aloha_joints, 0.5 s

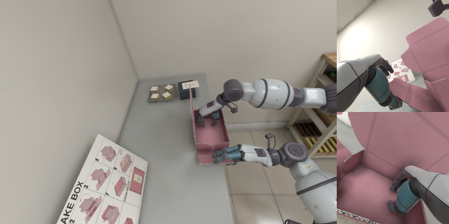R joints 31 23 -23 90 28 -66 2, 727 -177 822, 0 1 -100, 94 33 0, 34, tips 22 30 152, 30 83 154, 6 85 154. L joints 10 9 -45 103 -84 -77 91, 581 51 895, 75 35 -56, -42 -40 -81, 86, tips 21 -4 153, 30 -111 155, 6 -111 155. Torso joints 562. Base. Camera 532 406 1549, 44 -57 -69, -87 -47 -17
[0.169, 0.149, -0.779, 1.792, -1.458, -1.345, 1.597, 0.73, 0.021, -0.004, 0.153, 0.030, -0.111, 0.155, 0.006, -0.111, 0.155, 0.547, 0.394, -0.400, 1.568, 0.493, -1.148, 0.043, 0.29, 0.022, 0.030, 0.152, 0.030, 0.083, 0.154, 0.006, 0.085, 0.154, 0.562, 0.000, 0.000, 0.000]

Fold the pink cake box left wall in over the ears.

[0.273, 0.085, -0.796, 1.801, -1.311, -1.418, 1.463, 0.70, 0.021, -0.007, 0.153, 0.030, -0.112, 0.155, 0.006, -0.111, 0.155, 0.535, 0.391, -0.399, 1.556, 0.482, -1.101, 0.035, 0.31, 0.022, 0.030, 0.153, 0.030, 0.087, 0.154, 0.006, 0.087, 0.154, 0.561, 0.000, 0.000, 0.000]
